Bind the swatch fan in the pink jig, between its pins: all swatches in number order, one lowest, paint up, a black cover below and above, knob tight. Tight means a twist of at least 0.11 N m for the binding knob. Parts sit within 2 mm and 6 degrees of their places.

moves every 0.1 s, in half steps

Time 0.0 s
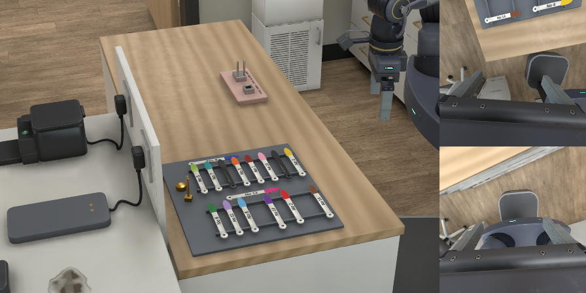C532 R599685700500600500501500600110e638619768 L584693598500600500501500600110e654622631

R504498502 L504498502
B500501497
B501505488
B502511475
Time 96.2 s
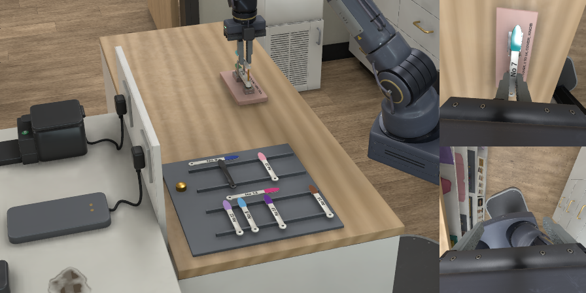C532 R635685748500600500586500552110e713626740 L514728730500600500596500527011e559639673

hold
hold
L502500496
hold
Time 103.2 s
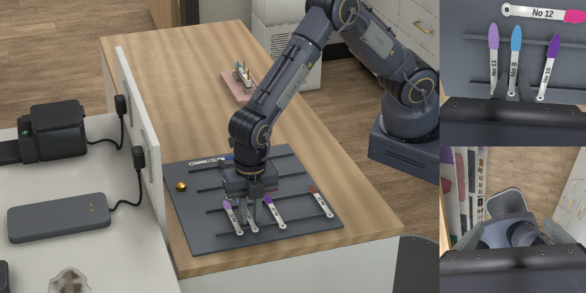C532 R635685748500600500586500552110e713626740 L514748570500600501597500526018e559642614

hold
L502498501500500500490
hold
hold
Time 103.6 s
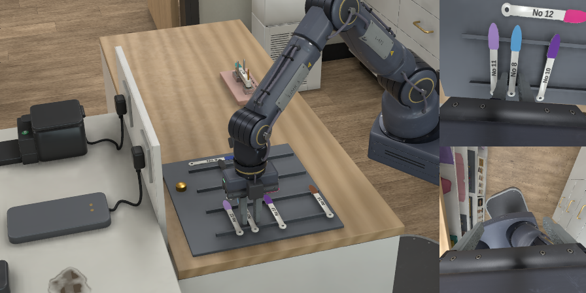C532 R635685748500600500586500552110e713626740 L513748570500600500596500526016e559642614

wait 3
L502498501500500500497
hold
hold
L503474504
L502452514
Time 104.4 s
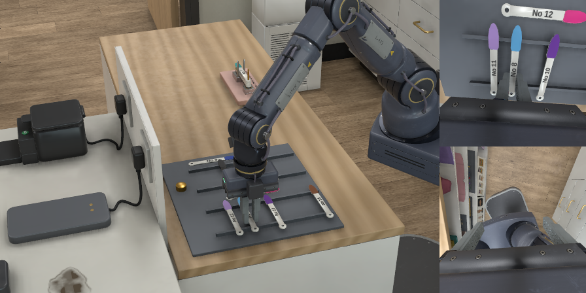C532 R635685748500600500586500552110e713626740 L514747570500600500596500526011e559642614

L502446548
L502456584
L501470608
L501478617
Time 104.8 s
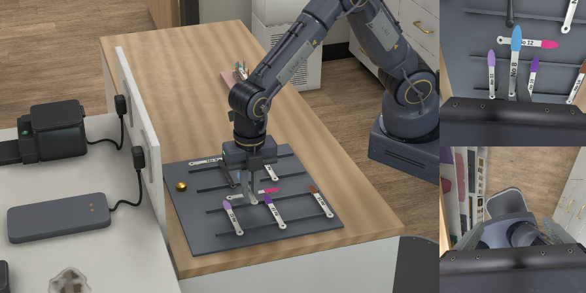C532 R635685748500600500586500552110e713626740 L514738582500600500596500526011e566633621

L502486618
L502486618
L501486620
L501484617500498500500
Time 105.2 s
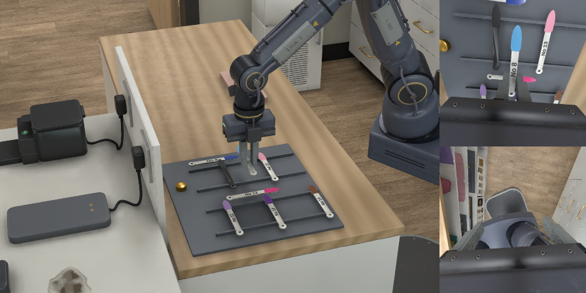C532 R635685748500600500586500552110e713626740 L514735606500600500596500526011e573627627

L501484620
L501486615
L501486615
L501486620
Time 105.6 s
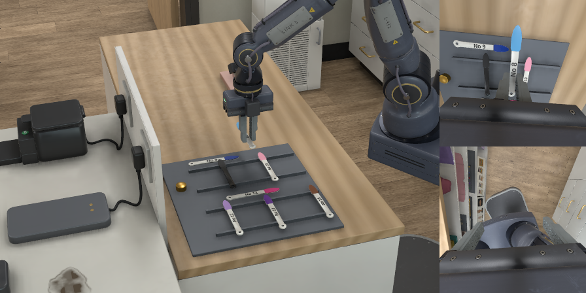C532 R635685748500600500586500552110e713626740 L514732633499600500596501527011e576625630

L501486620
L501486620
L500484619
L501484617
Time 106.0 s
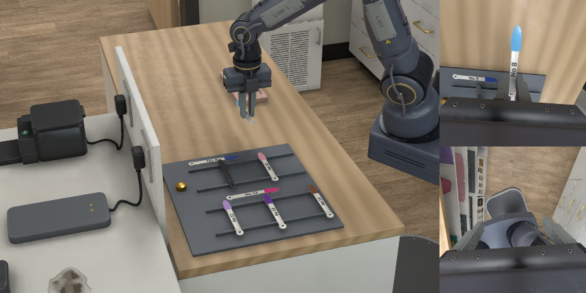C532 R635685748500600500586500552110e713626740 L514729658500600500596500527011e574625635

L501486615
L502488618
L501488620
L500490619
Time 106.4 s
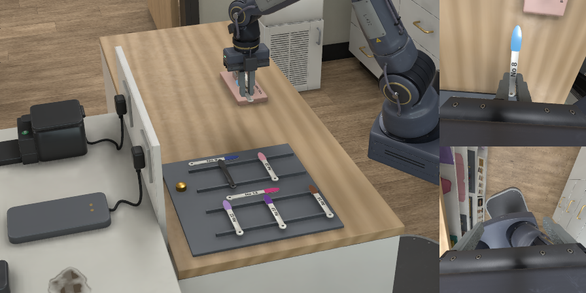C532 R635685748500600500586500552110e713626740 L514727682500600500596500527011e569627643

L501492620
L501494615e475518570
L502496618
L502498618
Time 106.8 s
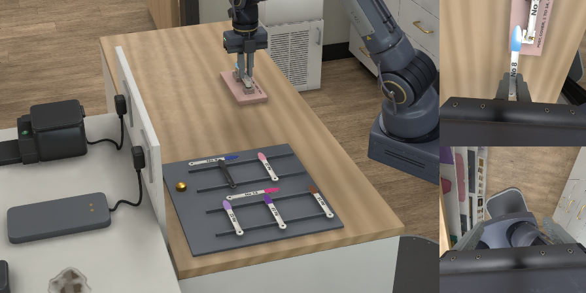C532 R635685748500600500586500552110e713626740 L514726706500600500596500527011e564631657

L501498615
L502500606
L500510579
L500518547
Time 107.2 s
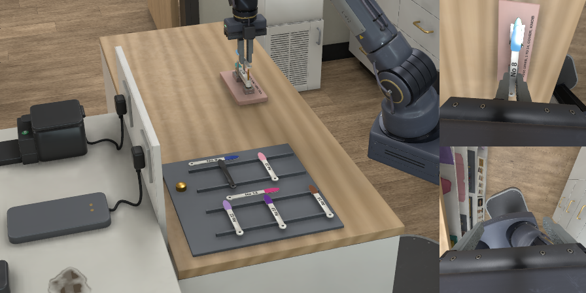C532 R635685749500600500586500552110e713626740 L515726728500600500596500527011e560637671

L500514518
hold
hold
hold
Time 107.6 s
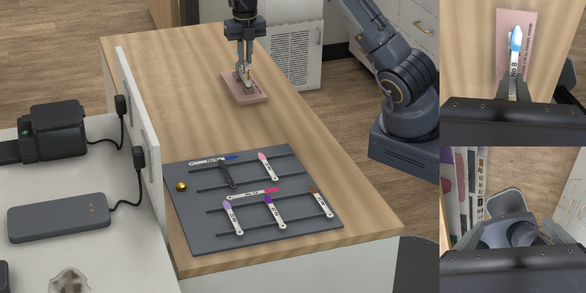C532 R635685748500600500586500552110e713626740 L515728730500600500596500527011e559638674

hold
hold
hold
L502498496
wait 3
L498502499
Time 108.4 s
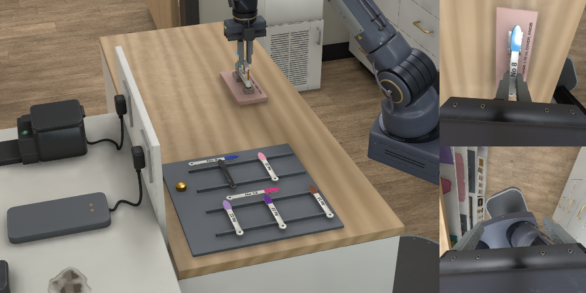C532 R635685748500600500586500552110e713626740 L515728730500600500596500527011e560638673

L498504499
L500508500
L502512501
L501520498
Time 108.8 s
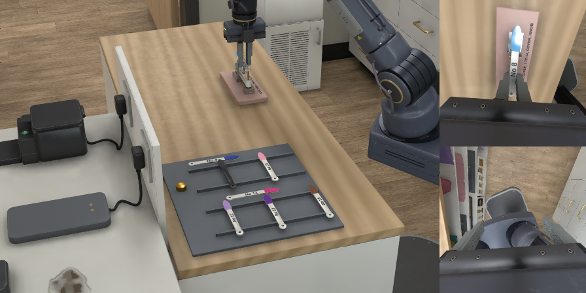C532 R635685748500600500586500552110e713626740 L514730730500600500596500527011e559639674

L501528498
L501532498
L501532498500500500507
L502520496
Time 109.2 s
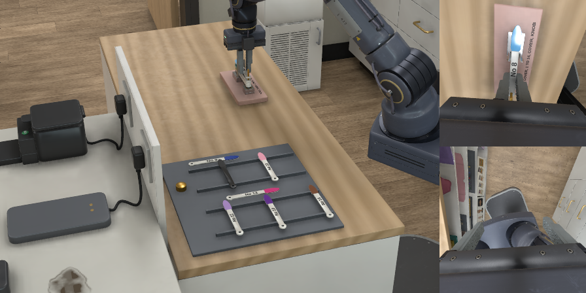C532 R635685748500600500586500552110e713626740 L514736730500600500596500527011e557641675

hold
hold
hold
hold
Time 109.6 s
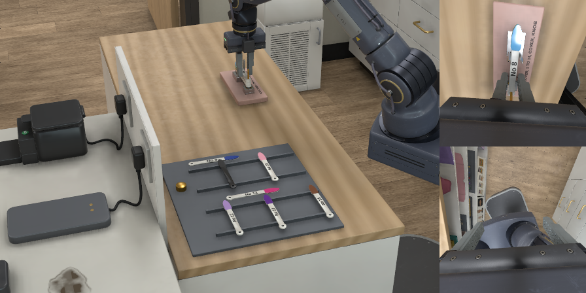C532 R635685748500600500586500552110e713626740 L514737730500600500596500527018e557641676

L500476500
L500450496
L495432475500510500500
L487434446500520500500
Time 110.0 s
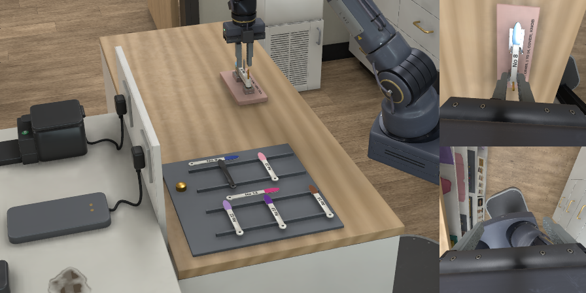C532 R635685748500600499586500552110e713626740 L513728727500600500597500523018e559638672

L479458415500534500500
L474486397500546500500
L472508389500552500500
L472514389500554500500
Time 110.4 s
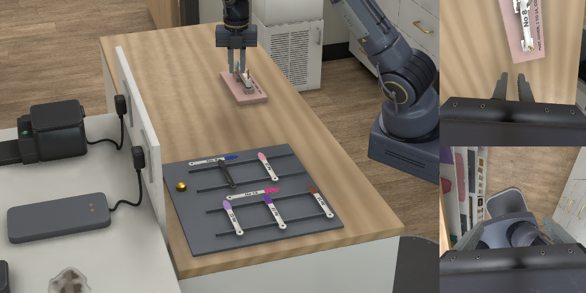C532 R635685748500600499586500552110e713626740 L508725709500600500600500496018e559634658

L472516389500554500500
L471516386500554500500
L472518389500554500500
L472518389500554500500
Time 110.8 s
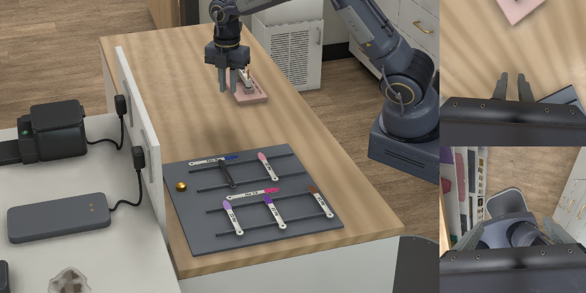C532 R635685748500600499586500552110e713626740 L501729684500600500589500455018e559633646

L472518389499554502500
L472518389499554502500
L472518389498554499500
L470518388500554500500
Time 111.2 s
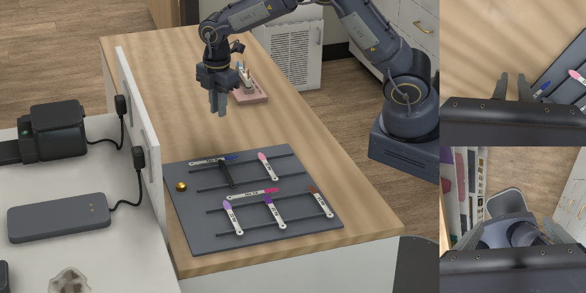C532 R635685748500600500586500552110e713626740 L495733661500600500566500425018e558635637

L472518389500554500500
L473518390500554500500
L474520397500552500500
L476526402499548502500
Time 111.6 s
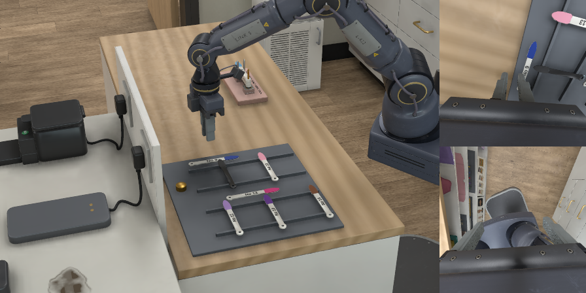C532 R635685748500600500586500552110e713626740 L489738639500600500535500406018e556639628

L485532434499532502500
L494536468
L498526490500504500500
hold
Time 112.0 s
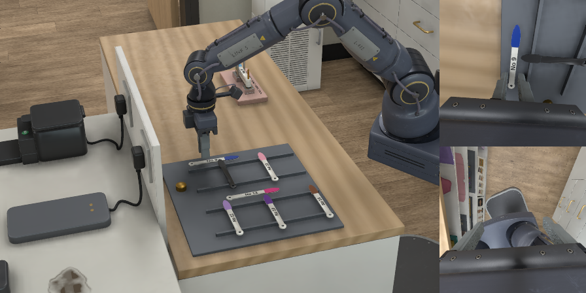C532 R635685748500600500586500552110e713626740 L487744633500600500525500403018e553643625

L503498499
hold
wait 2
L504498502
hold
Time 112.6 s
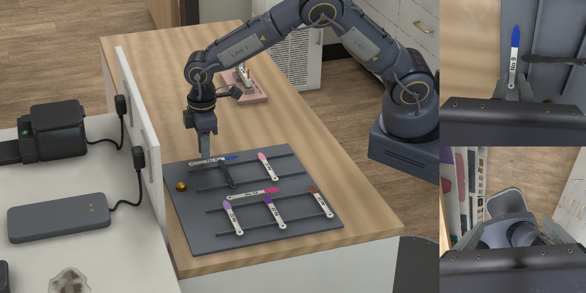C532 R635685748500600500586500552110e713626740 L487744633500600500525500403018e553643625

hold
hold
L504510502
L504522502
L504530500
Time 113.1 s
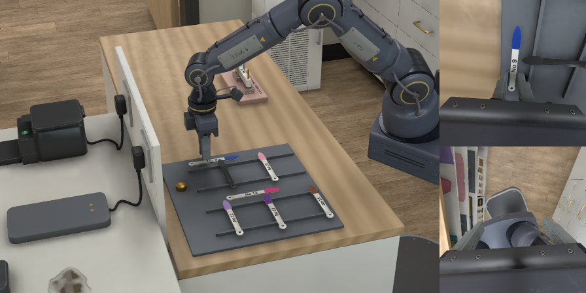C532 R635685748500600500586500552110e713626740 L487745633500600500525500403018e552644625

L503524499
L503514499
hold
hold
L502498501499500502490
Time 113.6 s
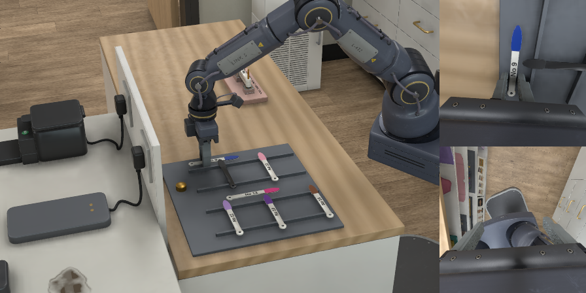C532 R635685748500600500586500552110e713626740 L487750633500600500525500403018e550645625

hold
hold
hold
L503498499
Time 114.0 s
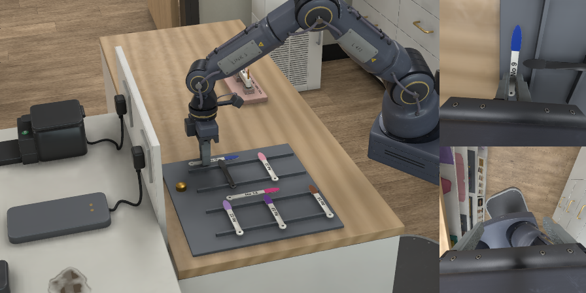C532 R635685748500600500586500552110e713626740 L487750633499600500525500403011e551645625

hold
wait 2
L503476504
L506452510500498500500
L510442532500488500500
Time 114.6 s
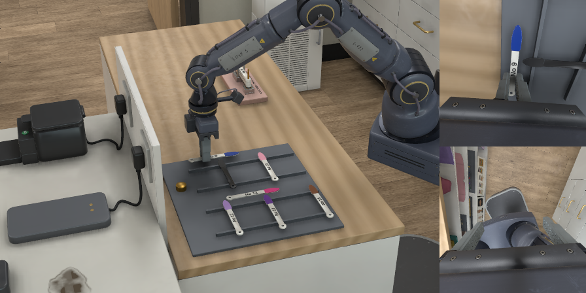C532 R635685748500600500586500552110e713626740 L488746634499600500526500403011e552643625

L518448557500474500500
L521460574500466500500
L524468580500462500500
L525476583500460500500
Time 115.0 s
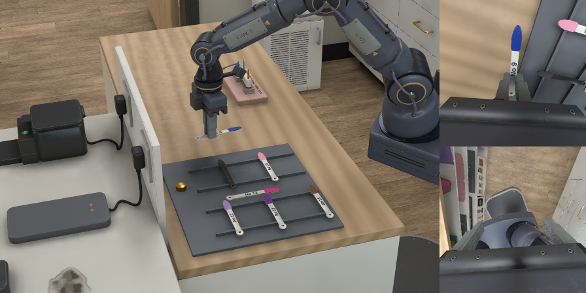C532 R635685748500600500586500552110e713626740 L491737647500600500546500411011e556637630

L525476583500458500500
L524476584501458498500
L524474584501460498500
L525476583500460500500
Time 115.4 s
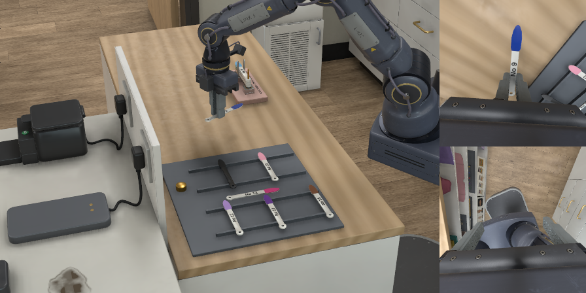C532 R635685748500600500586500552110e713626740 L496732664500600500569500428011e558635637

L524476580500460500500
L524478580502460501500
L525480583502460501500
L526482585500458500500
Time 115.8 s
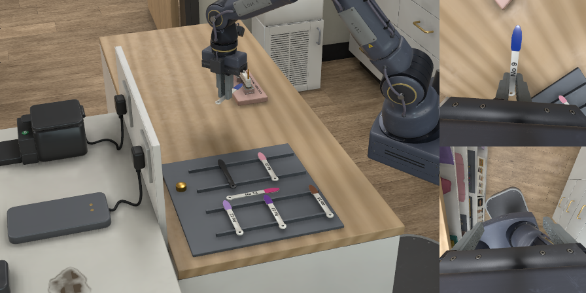C532 R635685748500600500586500552110e713626740 L501728681500600500587500450011e559633643

L524484584500460500500
L524486584500460500500
L524488584500460500500
L524492584500458500500
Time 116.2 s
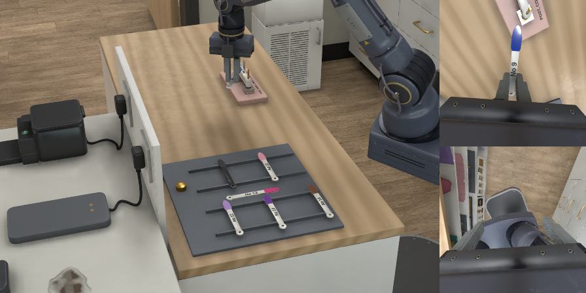C532 R635685748500600500586500552110e713626740 L506726698500600500597500476011e559633652

L524496584500458500500
L524498584502460501500
L526498585502460501500
L526498585500460500500
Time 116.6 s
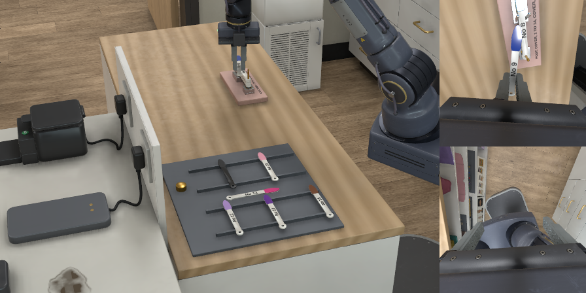C532 R635685748500600500586500552110e713626740 L511725716500600500600500505011e559635663

L524500580500462500500
L517510563500470500500
L511518539502480501500
L506514519
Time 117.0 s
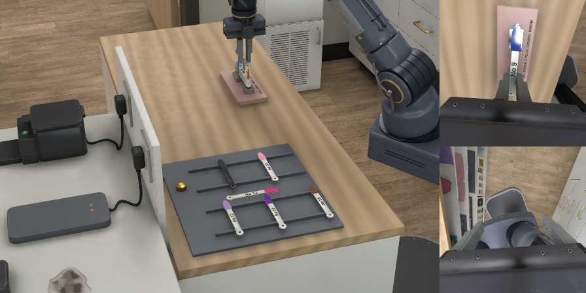C532 R635685749500600500586500552110e713626740 L514727729500600500596500526011e559638673

hold
L501498498
L502498496500500500500
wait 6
L499500497
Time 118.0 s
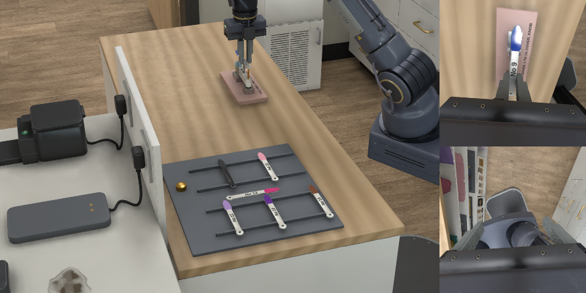C532 R635685748500600500586500552110e713626740 L515728730500600500596500527011e559638673

hold
hold
hold
L500502500
L500504500
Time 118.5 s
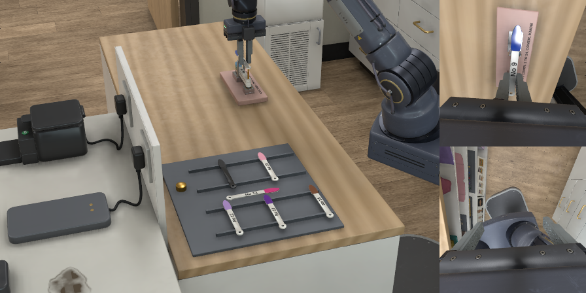C532 R635685748500600500586500552110e713626740 L514728730500600500596500527011e559638673

L500508500
L501510498
L503518499
L503524499
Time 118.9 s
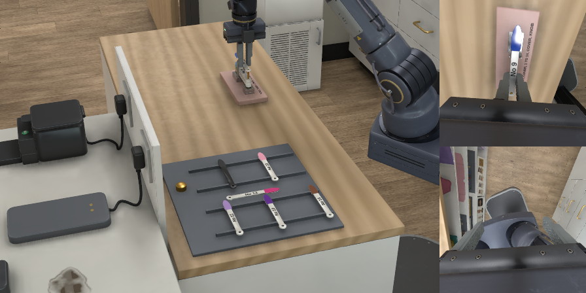C532 R635685748500600500586500552110e713626740 L514731730500600500596500527011e558639674

L501530498
L501530498500500500507
L501518498
hold
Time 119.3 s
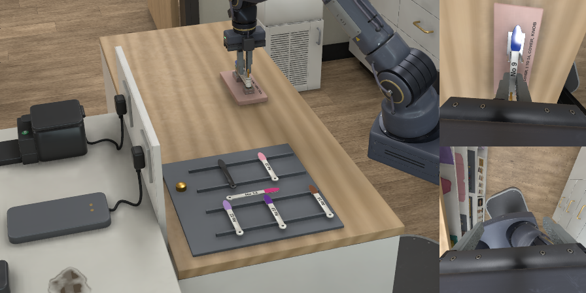C532 R635685748500600500586500552110e713626740 L514736730500600500596500527011e557641675

hold
hold
hold
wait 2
L501476498
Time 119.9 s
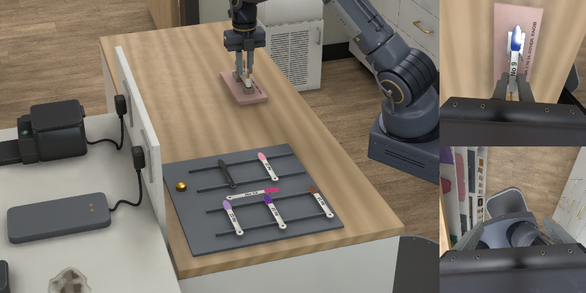C532 R635685748500600500586500552110e713626740 L514736730500600500596500527018e557641675

L501454494
L504438471
L508440441
L510460411
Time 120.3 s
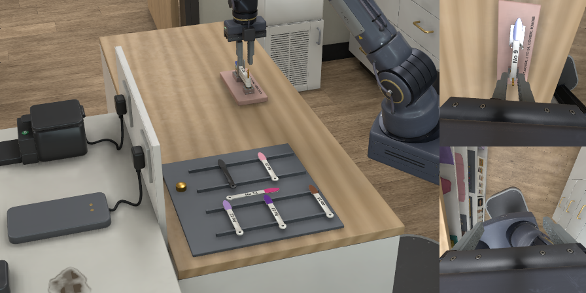C532 R635685749500600499586500552110e713626740 L515727727500600500596500527018e560636669

L512486394
L511504387
L511506387
L512508385
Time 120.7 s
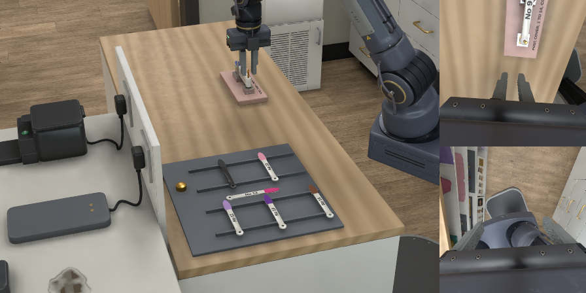C532 R635685748500600499586500552110e713626740 L517725703500600500596500527018e565629654

L514508386
L514510386
L514508386
L513508387
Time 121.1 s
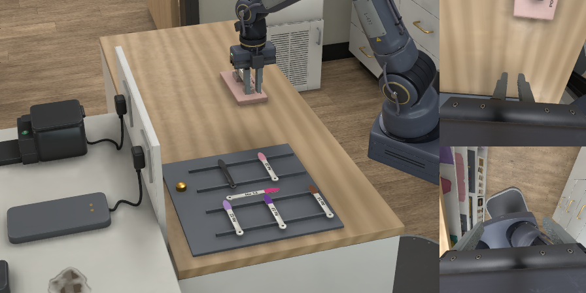C532 R635685748500600499586500552110e713626740 L519727682500600500596500527018e572625641

L513508387
L512510385
L513508387
L513508387
